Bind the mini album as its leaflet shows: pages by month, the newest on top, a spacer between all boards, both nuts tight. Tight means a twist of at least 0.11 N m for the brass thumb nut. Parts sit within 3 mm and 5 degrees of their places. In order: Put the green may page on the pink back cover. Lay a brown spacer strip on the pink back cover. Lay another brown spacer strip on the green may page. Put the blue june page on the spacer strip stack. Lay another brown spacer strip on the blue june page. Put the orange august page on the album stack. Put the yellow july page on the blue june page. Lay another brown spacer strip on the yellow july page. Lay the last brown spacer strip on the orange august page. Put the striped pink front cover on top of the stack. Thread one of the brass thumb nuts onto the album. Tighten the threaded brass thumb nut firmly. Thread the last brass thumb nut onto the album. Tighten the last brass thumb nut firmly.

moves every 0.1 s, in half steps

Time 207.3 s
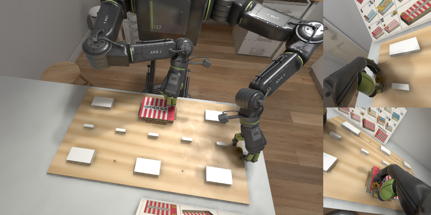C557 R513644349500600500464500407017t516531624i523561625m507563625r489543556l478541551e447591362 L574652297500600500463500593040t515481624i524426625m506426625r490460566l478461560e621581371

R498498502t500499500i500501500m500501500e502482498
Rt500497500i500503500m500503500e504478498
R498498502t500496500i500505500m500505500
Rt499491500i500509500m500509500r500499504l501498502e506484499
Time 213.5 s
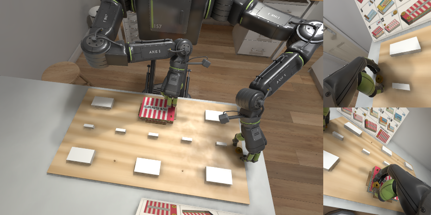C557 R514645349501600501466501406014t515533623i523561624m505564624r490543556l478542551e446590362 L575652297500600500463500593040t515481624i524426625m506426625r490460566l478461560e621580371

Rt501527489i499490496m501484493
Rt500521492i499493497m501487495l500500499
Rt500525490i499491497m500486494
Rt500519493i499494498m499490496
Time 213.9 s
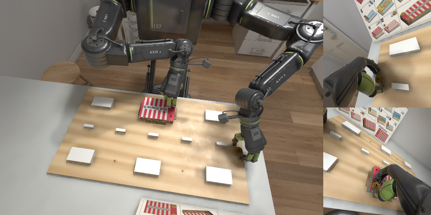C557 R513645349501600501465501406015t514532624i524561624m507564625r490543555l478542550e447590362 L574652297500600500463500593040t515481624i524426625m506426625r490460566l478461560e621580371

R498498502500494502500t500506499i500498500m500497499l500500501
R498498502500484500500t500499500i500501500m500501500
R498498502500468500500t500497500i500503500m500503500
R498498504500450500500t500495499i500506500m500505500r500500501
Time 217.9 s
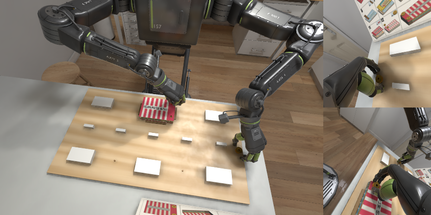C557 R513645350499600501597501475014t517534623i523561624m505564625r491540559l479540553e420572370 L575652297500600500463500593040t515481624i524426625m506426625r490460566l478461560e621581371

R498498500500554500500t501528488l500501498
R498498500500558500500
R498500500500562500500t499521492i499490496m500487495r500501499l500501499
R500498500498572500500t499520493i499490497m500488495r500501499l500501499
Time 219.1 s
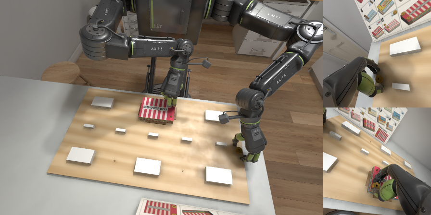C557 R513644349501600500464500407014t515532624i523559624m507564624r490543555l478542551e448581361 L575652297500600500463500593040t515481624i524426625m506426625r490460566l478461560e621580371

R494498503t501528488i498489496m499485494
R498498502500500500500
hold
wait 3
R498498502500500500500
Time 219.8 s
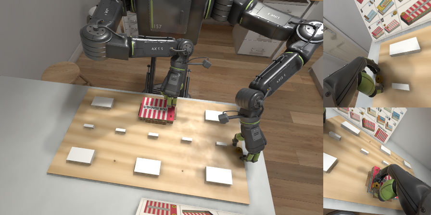C557 R514644349501600500463500407014t515533624i523559624m507564625r490543555l478542551e448581361 L574652297500600500463500593040t515481624i524426625m506426625r490460566l478461560e621580371

hold
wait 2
R496498502500494500500t500517494i499493497m499490496
R496498502500486500500t500503499i500499499m500498499
R496498502500470500500t500498500i500502500m500502500
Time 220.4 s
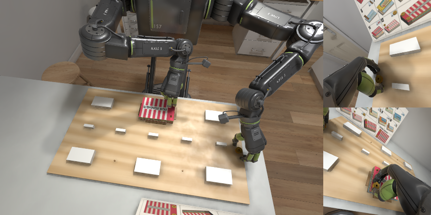C557 R513644349500600500468500405015t515532624i523560624m507564625r490543555l478542551e447580361 L575652297500600500463500593040t515481624i524426625m506426625r490460566l478461560e621580371

R496498502500450500500t500497500i500504500m500504500
R496498504500426500500t499492500i500508501m500508500r500499501l500499501e433480511
R496498504502406500500t499490500i500511501m500508500r500499502
R496498504502398500500i500508501m500504500r500498506l501498505e412478525
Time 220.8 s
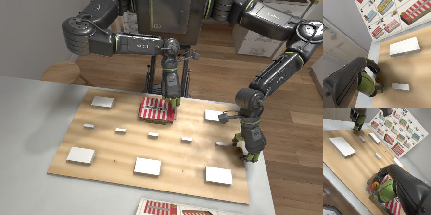C557 R513645349499600501521501402031t515524624i523568625m507572625r490543556l478541551e434577364 L574652297500600500463500593040t515481624i524426625m506426625r490460566l478461560e621580371

R498498504500400498500t500497500r500499504l501499504
R499498506500408498500r500498507l501499506e444474524
R496498504500414498500r500499505
R498496502500428498500m499500500r500499504l500499504e485452514
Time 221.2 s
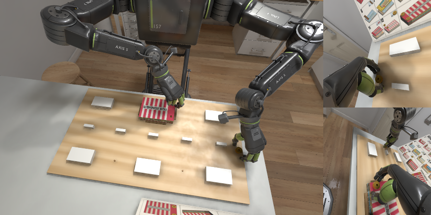C557 R512645350498600501579502439036t515521624i523572625m507572625r490540564l479540558e422571369 L574652297500600500463500593040t515481624i524426625m506426625r490460566l478461560e621580371

R498496502502442496500r500500502l500500502
R498496502502448498500l500500501
R498496500500450498500
R498498500498450498500e487556495
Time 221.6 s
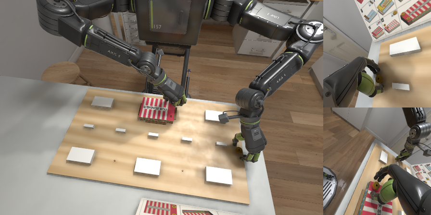C557 R513644350499600501597501477036t515521624i523572625m506572625r490540566l478539560e422566370 L575652297500600500463500593040t515481624i524426625m506426625r490460566l478461560e621581371

R498498502500450498500e479588496
R496498502500440500500e495594492
R496498500500428500500
R498498500500418500500
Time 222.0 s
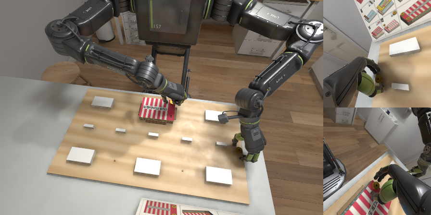C557 R512644349499600501597501522036t515521624i523572625m506572625r490540566l478539560e421584368 L574652297500600500463500593040t515481624i524426625m506426625r490460566l478461560e621580371

R498498500500410498500
R496500500500404498500e574522476
R496500500498400500500
R498498500498396500500e602500477
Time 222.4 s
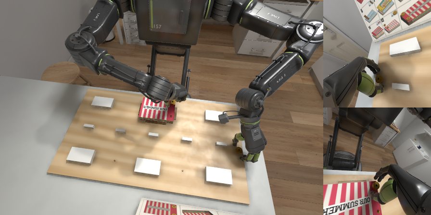C557 R512645349500600500559500581036t515521624i523572625m506572625r490540566l478539560e437589364 L575652297500600500463500593040t515481624i524426625m506426625r490460566l478461560e621580371

R498498500498396500500
R498498500498426502500
R498498500498468502500
hold
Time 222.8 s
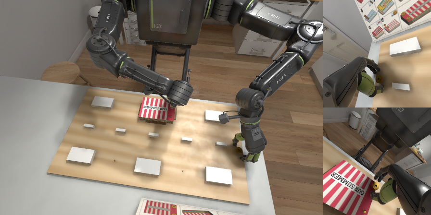C557 R512644349500600500509500600036t515521624i523572625m506572625r490540566l478539560e451589362 L575652297500600500463500593040t515481624i524426625m506426625r490460566l478461560e621580371

hold
R498500500498500502500t500501500i500498500m500498500
R498500500498508502500t500511500i500488500m500489500e502494498
R498500502498548500500m500489500
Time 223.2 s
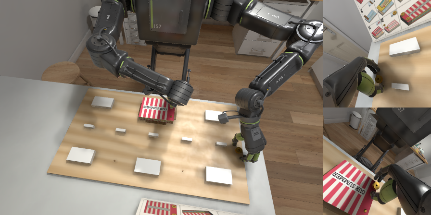C557 R512645349499600499511501599031t515523624i523569626m506569625r490540566l478539560e451588361 L574652297500600500463500593040t515481624i524426625m506426625r490460566l478461560e621580371

R498500504500590500500t500510500i500494500m500490500e417502511
R496498504500608500500t500502501i500496500m501500500
R498498504500612500500t501504499i500496499m500496498
R498500502500606498500t502517494i499490497m499489495r500500498l500500498e414482525
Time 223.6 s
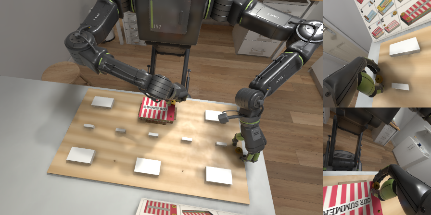C557 R512645349498600500576502565018t514530625i524561626m507565626r490540566l478539560e431588365 L574652297500600500463500593040t515481624i524426625m506426625r490460566l478461560e621580371

R500500502500598498500t504528487i498486494m499483492r500500497l501500497
R500498502500588498500t503527489
R500498502500580500500t503527489i497486495m499483493r500500497l501501497e471442513
R498496500498570500500t503528488i497486495m499482493r500500497
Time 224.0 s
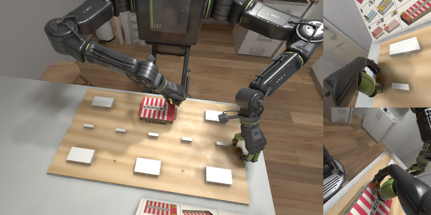C557 R512645350499600501600501503014t516532624i524559625m506564625r490540563l479540556e420579369 L574652297500600500463500593040t515481624i524426625m506426625r490460566l478461560e621580371

R498498500498560500500i497487495m499483493l500500498e499434506
R498498500500554500500t501526489m500484493r500500497l500500498e514438503
R498498502500554500500t501523491i497488496m499485494l500500498
R498498502500556500500t500519493i498490497m499487495r500501497l500501498
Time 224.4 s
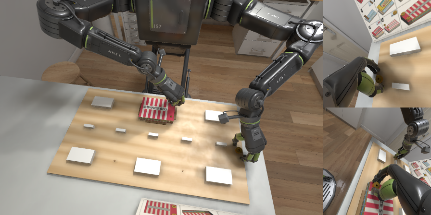C557 R513645350499600501592501461014t516532624i524559625m507563625r491540559l479540554e421567370 L575652297500600500463500593040t515481624i524426625m506426625r490460566l478461560e621580371

R498498502500558500500t500520493l500501498
R498498500500570500500t500516495i499491497m500488496
R500500500500586502500t500517494m500488495r499501499l500501499e538530480
R500500498500598502500t500516494i498492497r499501499l500501499
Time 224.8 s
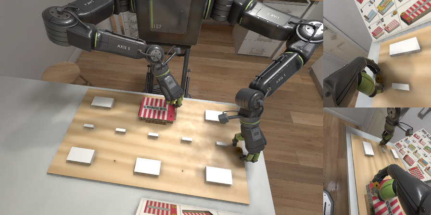C557 R513645349500600502559501419015t516532624i525559625m507564626r490541557l478541552e425573367 L574652297500600500463500593040t515481624i524426625m506426625r490460566l478461560e621581371

R500498498498606502500m499489495e581522469
R498498498500610502500
R498500498500612500500t500520493i498492497m499489495r500502499e598524480
R498500500498584502500t500523492i498491497m499488495
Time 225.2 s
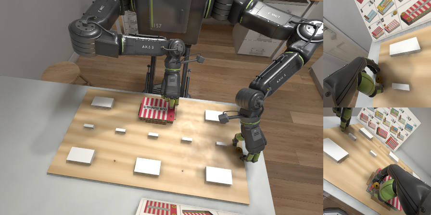C557 R513645349502600501481502402015t516531624i524558625m506563625r490542556l478542551e444578362 L575652297500600500463500593040t515481624i524426625m506426625r490460566l478461560e621580371

R496496502498538502500t501524491i498491496m499488495
Rt501521493i499492497m500489496
R496498502t500517495i499494498m500490497
Rt500518494i499493498m500490496
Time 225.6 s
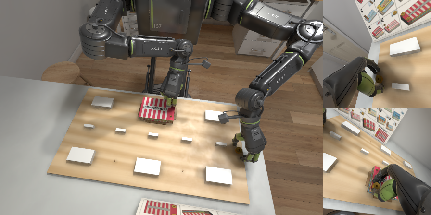C557 R513645349501600500464501407015t516531624i524558625m506563625r490543556l478542551e448579361 L574652297500600500463500593040t515481624i524426625m506426625r490460566l478461560e621580371

R498498502500496500500t500509498i499497499m500495498
R498498502500490500500t500500499i499500500m500500499
R498498502500478500500t500498500i500502500m500502500
R498498504500460500500t500496500i500504500m499504500
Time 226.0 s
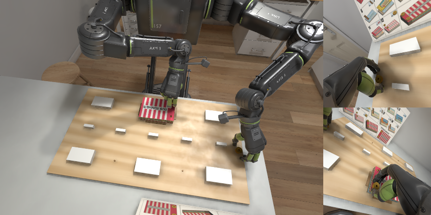C557 R513645349501600500472501404018t516529624i523560625m506564625r490543556l478542551e446579362 L574652297500600500463500593040t515481624i524426625m506426625r490460566l478461560e621580371

R498498504500436500500t499491500i500512500m500510500r500498502l500499502
R498498504502412500500t499491500i500512500m500508500r500499504l500499503e425478516
R496498504502400500500t499495500i500508500m501505500r500498507l501498506
R496498504500400498500l500499504e418478527
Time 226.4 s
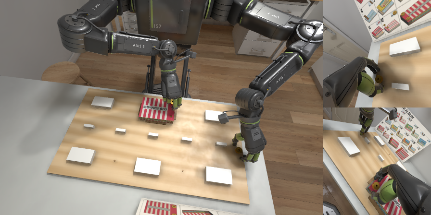C557 R513645349499600502533502405037t515521624i524572625m506573625r490542560l478541554e431575365 L574652297500600500463500593040t515481624i524426625m506426625r490460566l478461560e621580371

R497498506500404498500r500500504l500500502
R496498504500412498500r500500502l500500502
R496496502502424498500r500500502e478458516
R496496502502440498500e501446510
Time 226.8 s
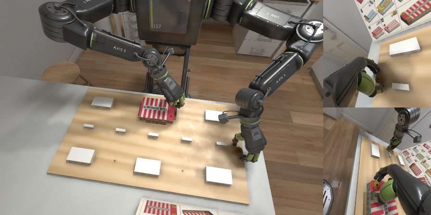C557 R512645350498600501584502446037t515521624i524572625m507573625r490541564l478540558e422568369 L574652297500600500463500593040t515481624i524426625m506426625r490460566l478461560e621581371

R498496500500450498500r500499501l500500501
R498496498500454498500r500499501
R498498500500452498500e482544498
R498498502500450498500r500500501l501499501e472584497
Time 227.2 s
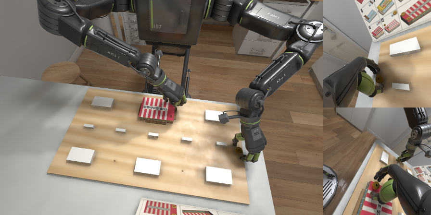C557 R513645349499600501598501481037t515521624i524572625m507573625r490540566l478540559e422567370 L575652297500600500463500593040t515481624i524426625m506426625r490460566l478461560e621580371

R496498502500446498500e485592495
R496498500500434500500
R498498500500424500500
R498498502500414498500
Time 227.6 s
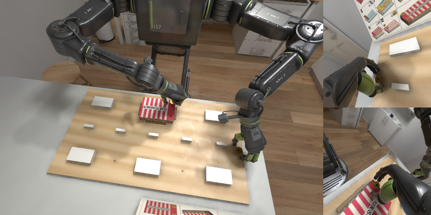C557 R512645349499600501596501529037t515521624i524572625m507573625r490540566l479539559e423583368 L574652297500600500463500593040t515481624i524426625m506426625r490460566l478461560e621581371

R496498502498408498500
R496498500498402500500e582516475
R498500498498398502500
R498500498500396500500e601498481
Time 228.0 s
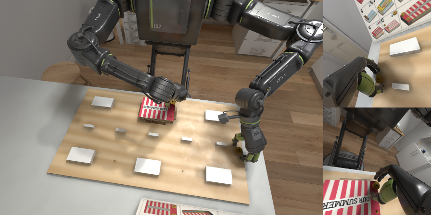C557 R512645349500600500551501586037t515521624i524572625m507573625r490540566l479539559e439589363 L574652297500600500463500593040t515481624i524426625m506426625r490460566l478461560e621580371

R498500500500404500500
R498496500498442502500
R496498500
hold
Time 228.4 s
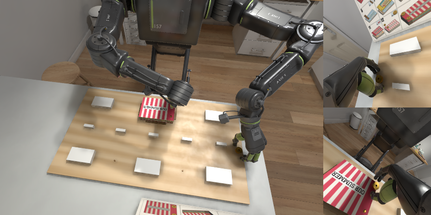C557 R512645349500600500508500600037t515521624i524572625m507573625r490540566l479539559e451588361 L575652297500600500463500593040t515481624i524426625m506426625r490460566l478461560e621580371

hold
R498498500498500500500t500507500i500493500m500492500
R500496502498508500500t500511500i500488500m500488500
R500498504498548500500t500511500i500489500m500488500e462500502
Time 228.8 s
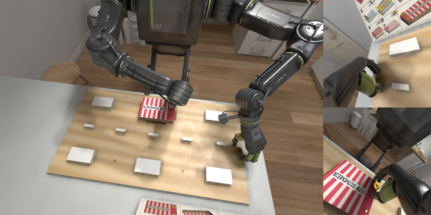C557 R511645349499600499511501599025t515526624i524566626m507566626r490540566l479539559e450588361 L574652297500600500463500593040t515481624i524426625m506426625r490460566l478461560e621580371

R498498504500590500500t500503501i500494500m500499500
R496498502500608498500t501503499i500498499m499496498e403502516
R496500502500612498500t502516494i499492497m499489495r500500497l500500498
R500498502500606500500t503527489i498487495m499483493e414478525
